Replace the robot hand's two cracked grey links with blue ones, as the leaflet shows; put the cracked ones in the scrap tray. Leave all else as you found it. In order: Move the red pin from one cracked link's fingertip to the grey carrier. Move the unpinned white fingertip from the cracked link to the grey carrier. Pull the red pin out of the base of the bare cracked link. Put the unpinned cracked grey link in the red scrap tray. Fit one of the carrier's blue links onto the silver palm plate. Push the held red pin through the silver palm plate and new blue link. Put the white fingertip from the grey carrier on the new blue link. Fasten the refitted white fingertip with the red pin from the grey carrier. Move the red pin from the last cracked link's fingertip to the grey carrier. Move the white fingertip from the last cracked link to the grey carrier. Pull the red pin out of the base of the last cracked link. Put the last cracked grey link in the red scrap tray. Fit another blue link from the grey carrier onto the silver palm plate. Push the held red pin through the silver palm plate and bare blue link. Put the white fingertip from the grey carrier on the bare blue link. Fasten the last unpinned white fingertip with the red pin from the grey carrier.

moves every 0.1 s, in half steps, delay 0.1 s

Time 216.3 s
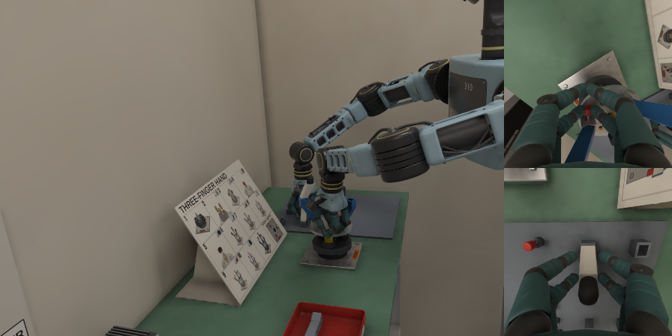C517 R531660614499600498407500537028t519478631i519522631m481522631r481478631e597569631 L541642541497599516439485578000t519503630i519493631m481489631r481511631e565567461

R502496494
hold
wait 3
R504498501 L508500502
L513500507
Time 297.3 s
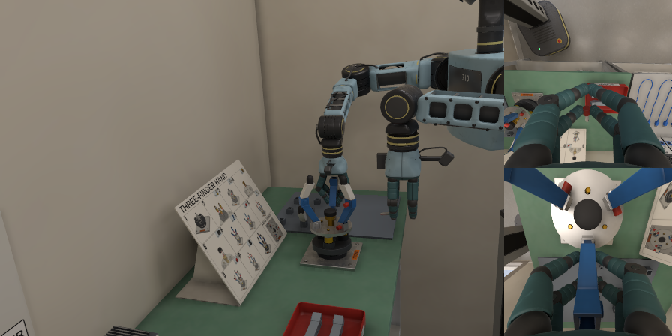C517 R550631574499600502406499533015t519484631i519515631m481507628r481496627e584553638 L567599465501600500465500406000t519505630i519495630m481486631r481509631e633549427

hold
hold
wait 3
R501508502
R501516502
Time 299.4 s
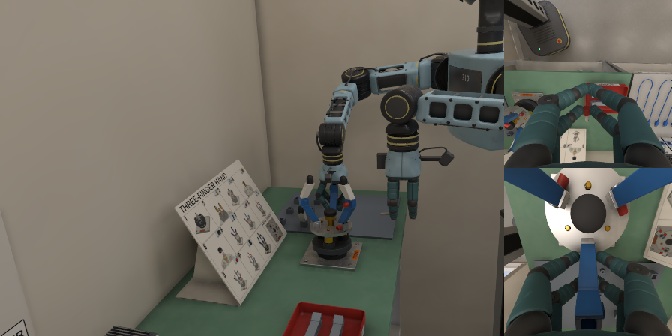C517 R550637574499600502406499533023t519480631i519519631m481512628r481491628e584555637 L567599465501600500465500406000t519505630i519495630m481486631r481509631e633549427

Rm500507502r500492502
Rt500501500
Rm500503501r500497501
R501492502
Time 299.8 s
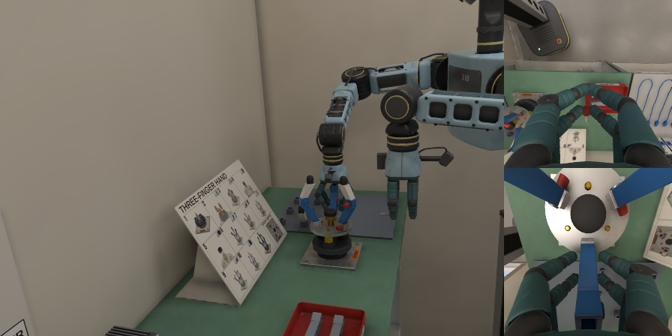C517 R550637574499600502406499533029t519477631i519523631m481520630r481480630e584555637 L567599465501600500465500406000t519505630i519495630m481486631r481509631e633549427

R501482502
R502464501
R502444501
R502428501e501464504 L505504512e498500501
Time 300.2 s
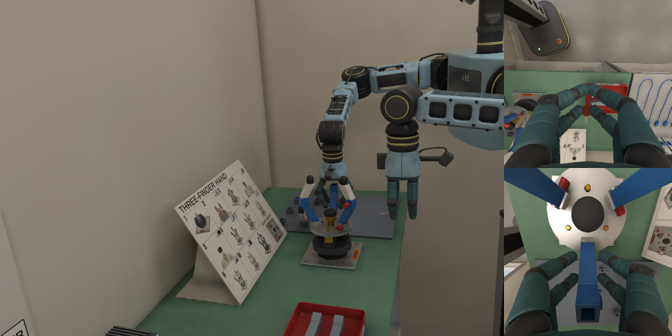C517 R550634574499600502406498533029t519478631i519523631m481522631r481478631e584554637 L567599465501600500465500406000t519505630i519495630m481486631r481509631e633549427

R502420501 L511516530
R501428502501498498500 L518536556498502499500
R501446504501492498500 L526554583498504499500
R497462510501474498500 L531570603499510498500
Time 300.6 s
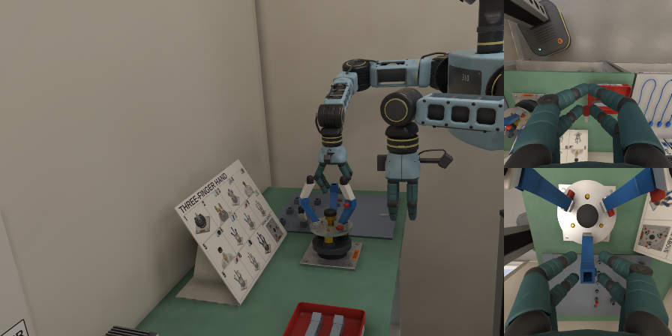C517 R550621574499600502406498533029t519478631i519523631m481522631r481478631e585548639 L568602469501600499465500406000t519505630i519495630m481486631r481509631e632549427

R492470514501452498500 L534578614499514496500
R486472523501426496500 L535580621497518495500
R480474530501404496500e504488507 L536578625497520495500
R476480537502390494500 L532574630497520495500
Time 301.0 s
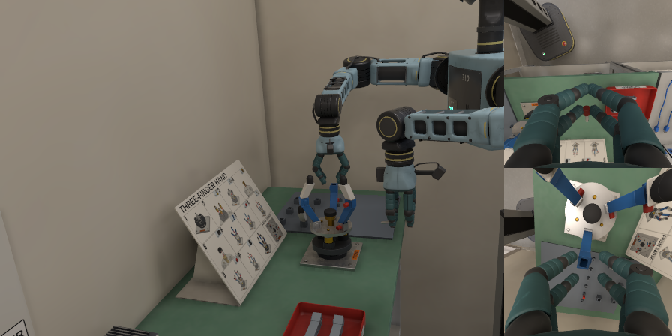C517 R548615576500600502400500508029t519478631i519523631m481522631r481478631e586546641 L573615488503600497458499409000t519505630i519495630m481486631r481509631e620552431

R473488540500384494500 L527570633497518497500e384528579
R471498542499382496500 L520564637496512501500e384528596
R470510544497380495500 L515558640497504505500
R470520544499380498500 L508552645497496512500
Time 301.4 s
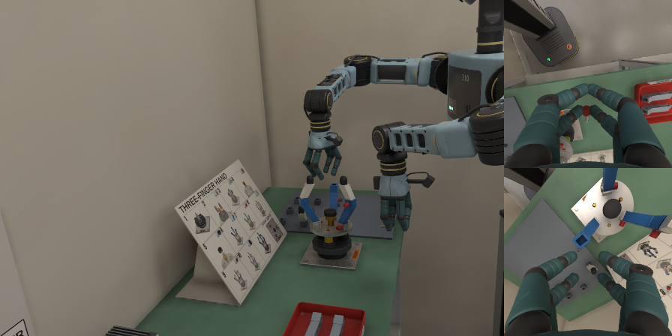C517 R543613582502600502418503443029t519478631i519523631m481522631r481478631e587545643 L577628510505600493448497414000t519505630i519495630m481486631r481509631e600556444

R470528544499380498500 L502546645498490514500
R468536543499380498500e501516502 L493540647497486518500
R468546543497380497500 L485536647497482520500
R468556543496380499500 L470532641499480520500
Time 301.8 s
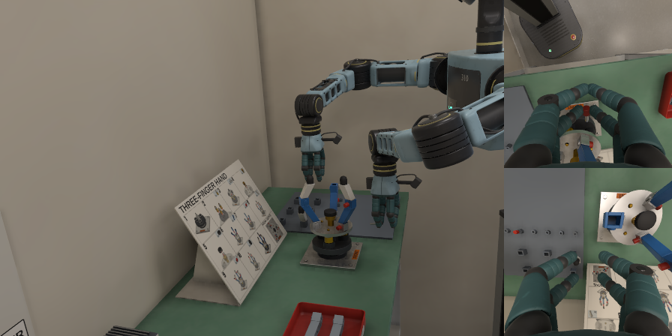C517 R537617590503600502477503403029t519478631i519523631m481522631r481478631e587549644 L577636535498600490453491412000t519505630i519495630m481486631r481509631e585564466

R468566543498380499500 L452526630499480518500
R469576541498380501500e495536488 L442518605500484515500
R471586540498382501500 L440508571
R474586535498392501500 L451502537
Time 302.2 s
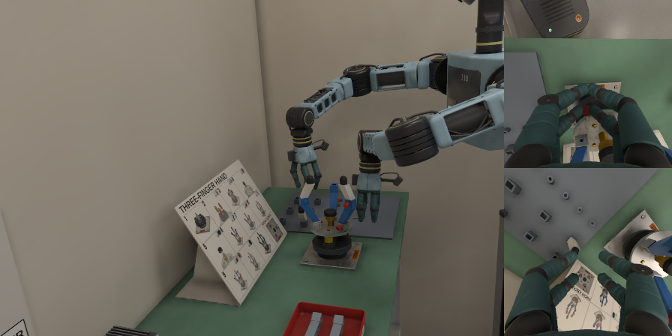C517 R531629598503600502548500412029t519478631i519523631m481522631r481478631e587554644 L569642558490599487464484408000t519505630i519495630m481486631r481509631e580569491

R478580527499406502500 L472498513
R485568517499428502500
R496554509499454502500
R501536504499476502500 L501498498
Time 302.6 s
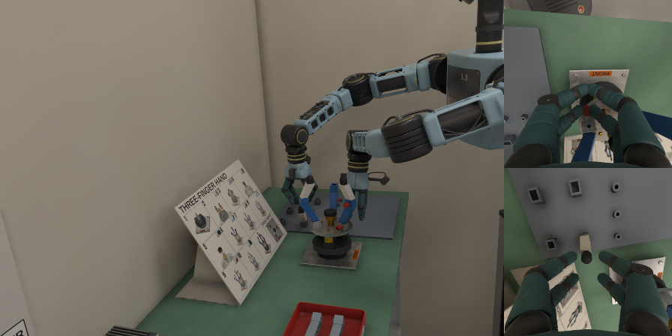C517 R527642603503600502586499449029t519478631i519523631m481522631r481478631e587562641 L563642563489599488466484407000t519505630i519495630m481486631r481509631e580569496

R502518501
R502506499501496502500
hold
hold
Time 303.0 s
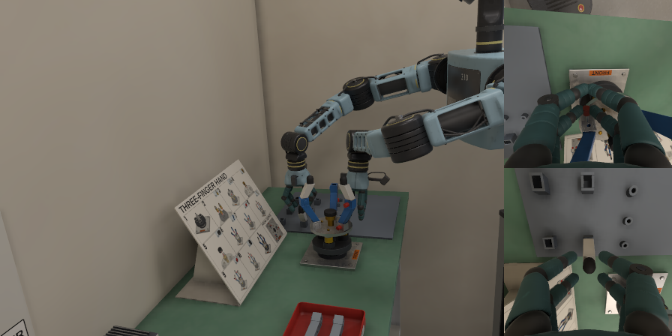C517 R526648604502600502593499464029t519478631i519523631m481522631r481478631e587564640 L563642563488599488466485407000t519505630i519495630m481486631r481509631e580569496

hold
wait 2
R503498495 L501500496
hold
hold
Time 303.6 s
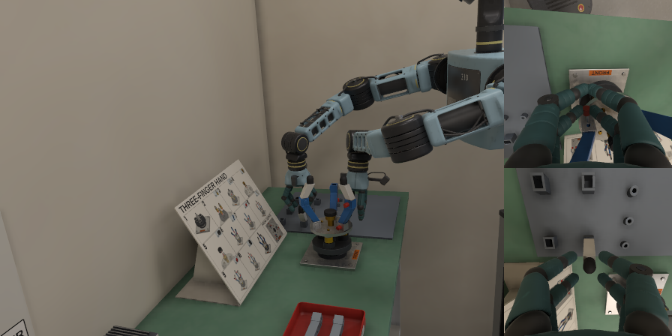C517 R526648604501600502593500464029t519478631i519523631m481522631r481478631e587564640 L563642563488599488466485407000t519505630i519495630m481486631r481509631e580569496

L503498497
hold
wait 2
R502512499 L496498499499500502500
R502528499499500502500 L492498500501500504500
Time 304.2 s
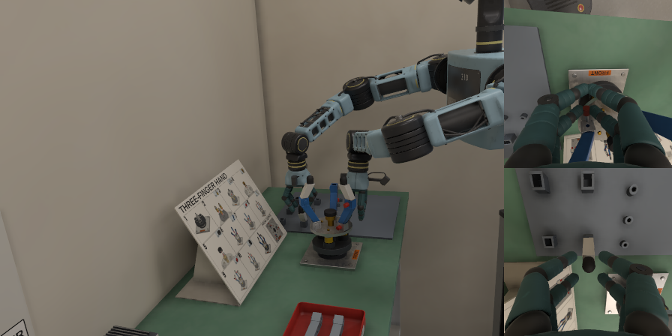C517 R526648603501600502593500464029t519478631i519523631m481522631r481478631e587564640 L563642563488599488466485407000t519505630i519495630m481486631r481509631e580569496

R504542499 L487498501
R504548499 L485498502
R504546499
R502540499e497518479 L496498501
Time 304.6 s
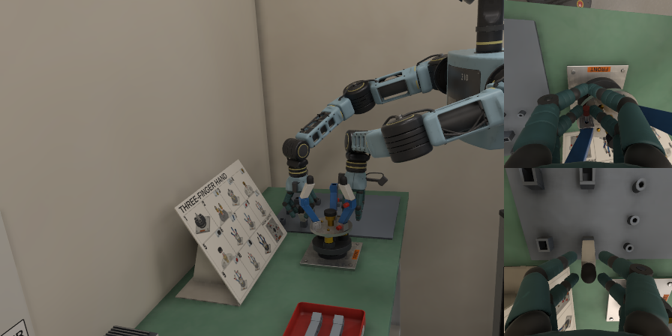C517 R526654603501600502593500464029t519478631i519523631m481522631r481478631e587568638 L561642563486598488466484407000t519505630i519495630m481486631r481509631e580569496

R502524501
hold
hold
hold
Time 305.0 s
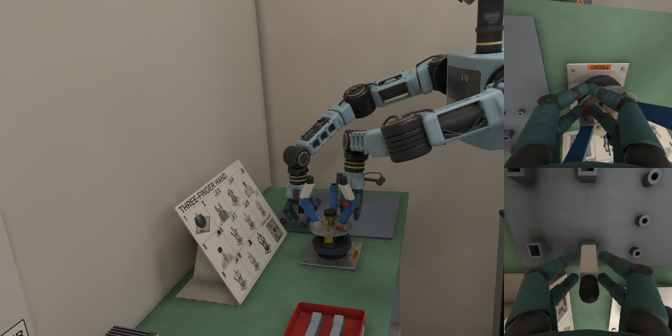C517 R526660604501600502593500464029t519478631i519523631m481522631r481478631e586570636 L560642563486598488466484407000t519505630i519495630m481486631r481509631e580569496

Rt500506500i500495500m500494500r500505500 L496500501
Rt500510500m500490500 L489500503
Rt500505500i500495500m500495500 L484500506
Rt500505500i500495500m500495500r500505500 L484498504
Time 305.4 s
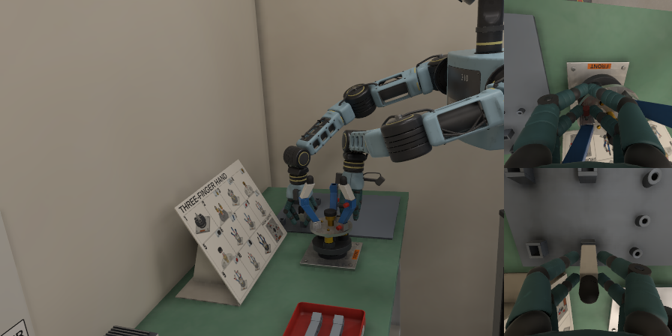C517 R526660604501600502593500464021t519482631i519520631m481518631r481481631e586570636 L559642564486598488466484407000t519505630i519495630m481486631r481509631e580569497

Rt500499500i500499500m500497500r500505500 L489498503
Rt500501500i500498499m500499500r500501500
Rt500506498i500491497m500493498r500506498
Rt500511495i500483493m500487494r500512494
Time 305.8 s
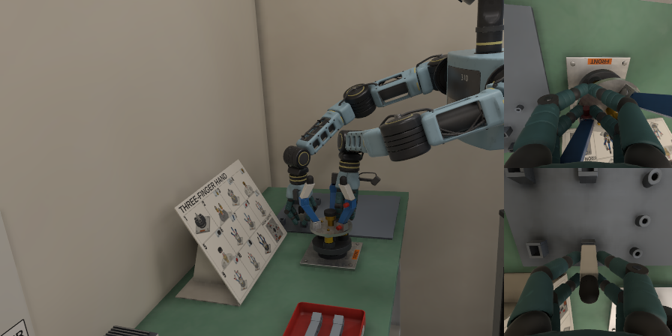C517 R526660604501600502593500464019t519484631i519518632m481513631r481486631e586570636 L556642565487598488466484407000t519505630i519495630m481486631r481509631e580569498

Rt500514494i500479491m500483491r500517492
Rt500512495r500513494
Rt500513495i500479491m500490495
Rm500491496
hold
Li500515492r500480490
Lt500495497i500509495m500514494r500486493
Lt500504500i500498499m500505498r500498498
Lt500510501i500490501m500498500r500506500
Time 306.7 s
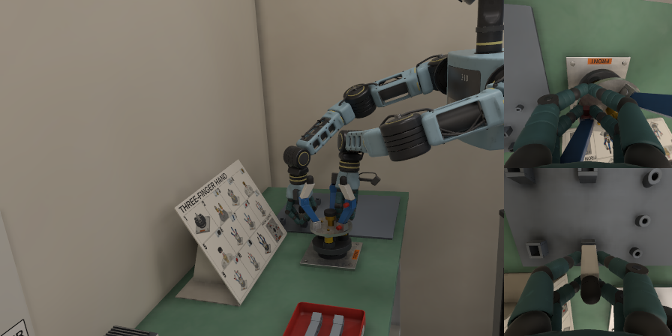C517 R526660604500600502593500464015t519486630i519517631m481505627r481493627e586570636 L556642565486598488466484407000t519505630i519495630m481486631r481509631e580569498

Lt500510501i500490501m500497500r500507500
Lt500507501r500507500
Li500496501r500506500
Lr500506500
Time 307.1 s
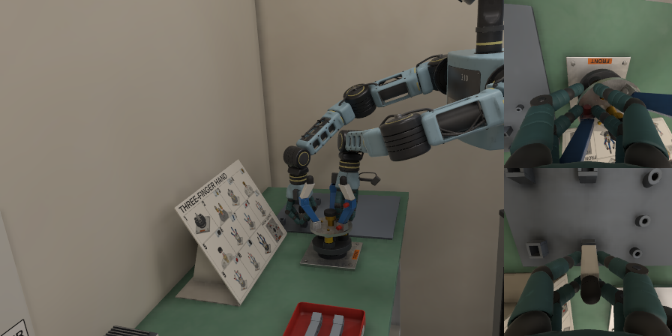C517 R526660604501600502593500464015t519486630i519517631m481505627r481493627e586570636 L556642565486598488466484407014t519516631i519486630m481484631r481514631e580569499

hold
R503498497 Lr500505501
R503496497 L501498496
R503482497 L503488497
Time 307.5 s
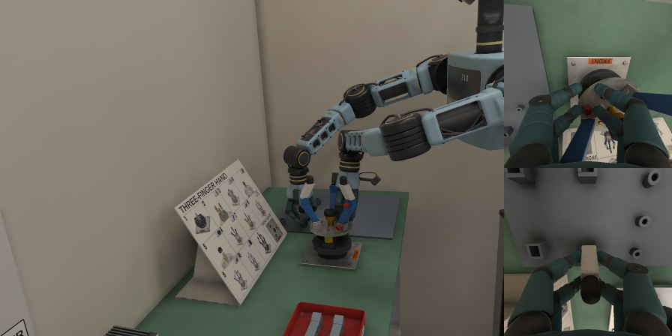C517 R526660604500600502593500464015t519486630i519517631m481505627r481493627e586570636 L556642565486598488466484407016t519516631i519484631m481483631r481516630e580569499

R503466497 L507476498
R503452497 L513454499r500503501
R505444495 L520434503r500500501
R509428488 L524414502r500498500
